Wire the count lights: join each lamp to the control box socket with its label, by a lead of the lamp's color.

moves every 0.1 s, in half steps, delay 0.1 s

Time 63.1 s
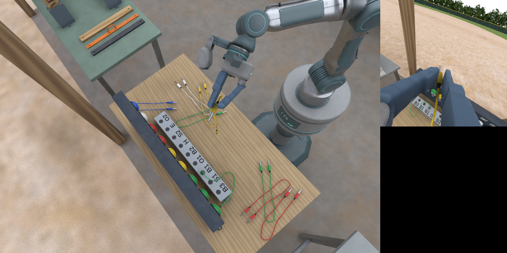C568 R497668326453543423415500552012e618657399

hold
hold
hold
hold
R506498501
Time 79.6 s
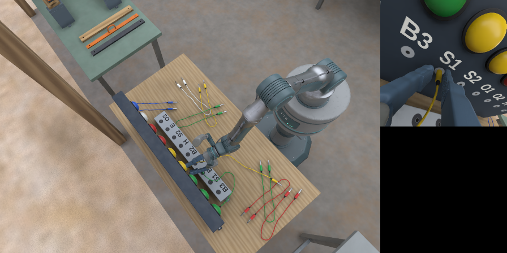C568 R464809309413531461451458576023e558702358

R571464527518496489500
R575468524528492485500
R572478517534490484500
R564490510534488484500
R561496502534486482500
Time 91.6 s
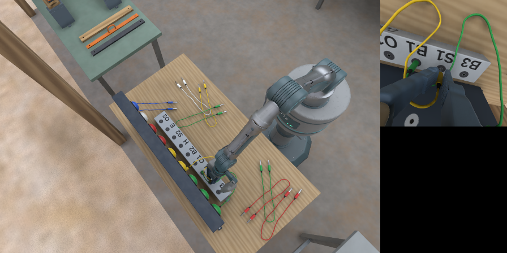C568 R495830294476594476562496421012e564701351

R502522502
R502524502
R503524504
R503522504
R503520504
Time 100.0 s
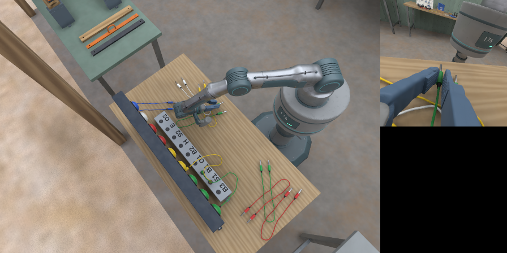C568 R508832408581549532536502407011e531739394

R468390477503504528500
R465392473504506534500
R471392474504508538500
R480390477504510538500
R486392478502512538500
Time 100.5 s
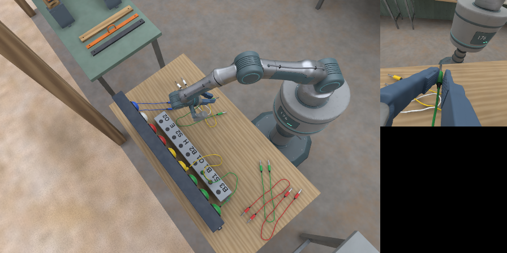C568 R500805402565570530529514405011e541710392

R489394480500512538500
R489396480500514538500
R491396479498514539500
R491398479498514537500
R491398481496514537500
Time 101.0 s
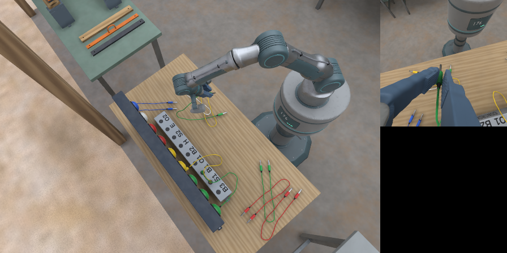C568 R496781398544587525513521403011e556689393

R491400481496514537500
R493400483496514537500
R495400483494516537500
R493402483492516536500
R493402483492516536500
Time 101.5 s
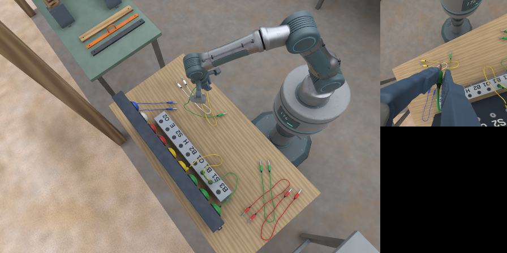C568 R494753392512598516492517402011e580670396

R493402483492514536500
R493400483490514536500
R493398483488516536500
R493400485488516536500
R495402485487514534500
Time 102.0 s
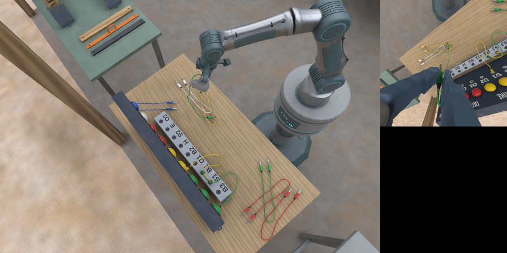C568 R491731389486599508476505403011e594663397

R496406487487514533500
R496412488486512529500
R496420490486512527500
R496424490488510524500
R499426492489508522500
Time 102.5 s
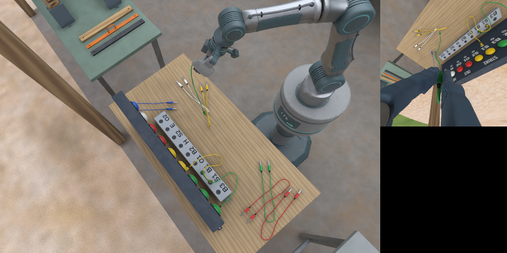C568 R489706385458591500465484408011e610658400

R499428492489508522500
R499428494489508522500
R501426496491506520500
R502422498491504520500
R500418498493504519500
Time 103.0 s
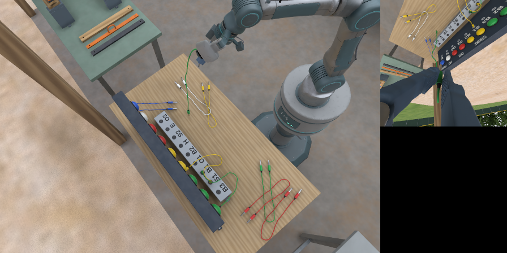C568 R488688384442581495464469412011e617657401

R500416500493504521500
R500422498495502519500
R502436500496500515500
R502462500497500509500
hold
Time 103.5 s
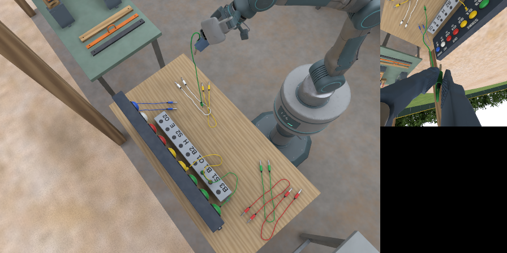C568 R487669383431572493467460414011e620657401

hold
hold
hold
hold
hold
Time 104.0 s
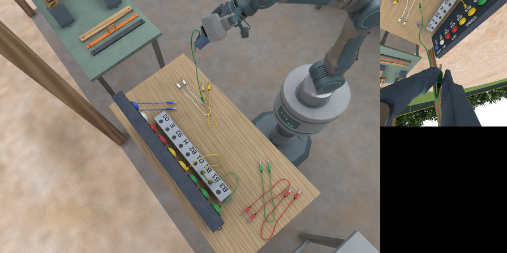C568 R487669383430571493468459415011e620657401

R506498499
hold
hold
hold
hold
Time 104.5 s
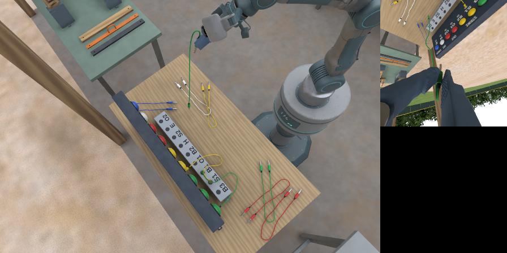C568 R487669383430571493468459415011e620657401

hold
hold
hold
hold
hold
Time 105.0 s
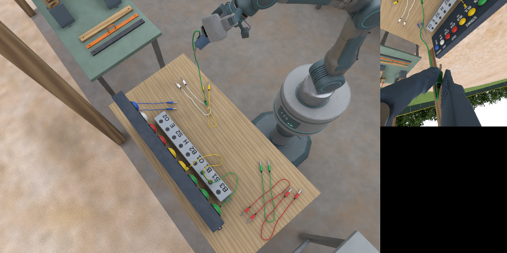C568 R487669383430571493468459415011e620657401

hold
hold
hold
hold
hold
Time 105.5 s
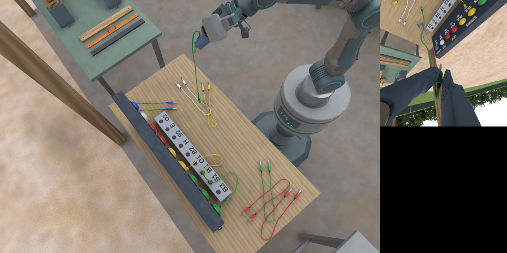C568 R487669383430571493468459415011e620657401

hold
hold
hold
hold
hold
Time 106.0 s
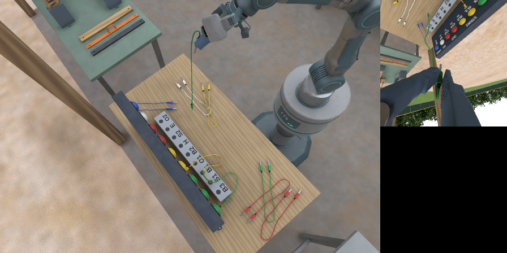C568 R487669383430571493468459415011e620657401

hold
hold
hold
hold
hold
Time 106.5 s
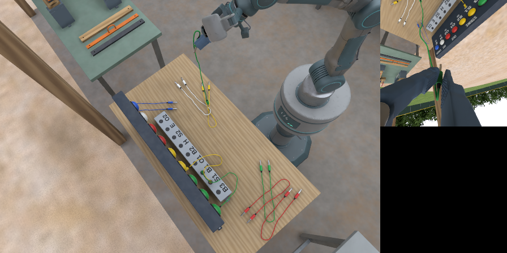C568 R487669383430571493468459415011e620657401

hold
hold
hold
hold
hold
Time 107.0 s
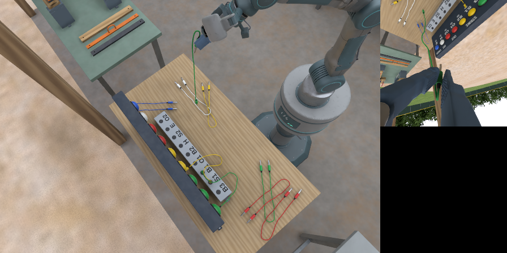C568 R487669383430571493468459415011e620657401

hold
hold
hold
hold
hold
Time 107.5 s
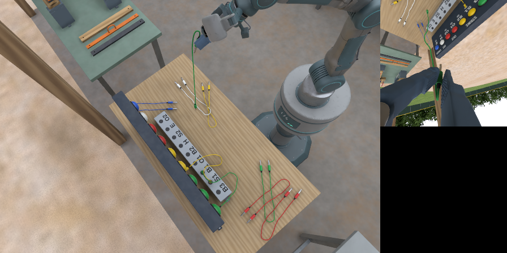C568 R487669383430571493468459415011e620657401

hold
hold
hold
hold
hold
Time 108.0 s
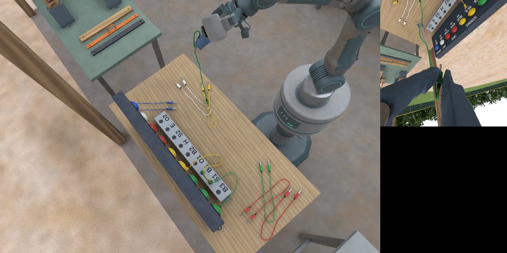C568 R487669383430571493468459415011e620657401

hold
hold
hold
hold
hold
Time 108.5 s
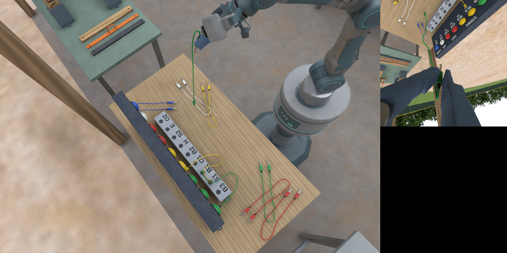C568 R487669383430571493468459415011e620657401

hold
hold
hold
hold
R512512502498504498500
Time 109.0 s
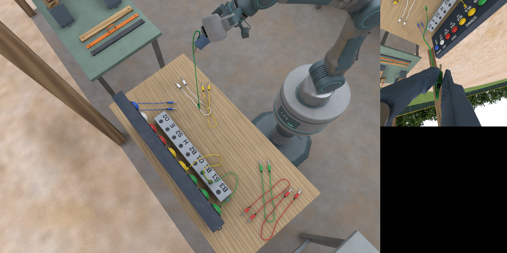C568 R487669383430571493468459415011e620657401

R521528505493506497500
R530536509489510498500
R534536513486514500500
R531536517482516501500
R526536520482518501500
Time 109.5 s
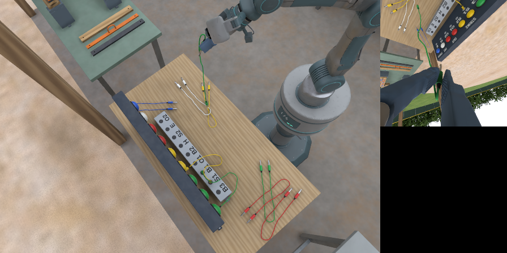C568 R493677385430571492460452422011e630656403

R518536521482518501500
R511536520482518501500
R509536517482518501500
R510536513482518501500
R516536501482514501500
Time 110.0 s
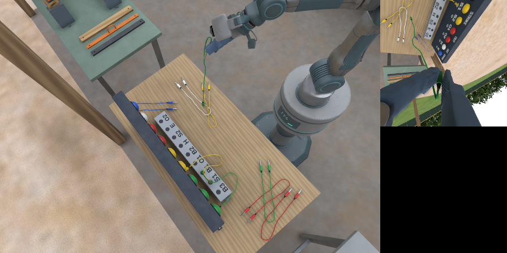C568 R496687390428569492450440438011e636656403

R523534492482512501500
R532534487484510503500
R538536484482510503500
R544536483482510501500
R544538483480510501500
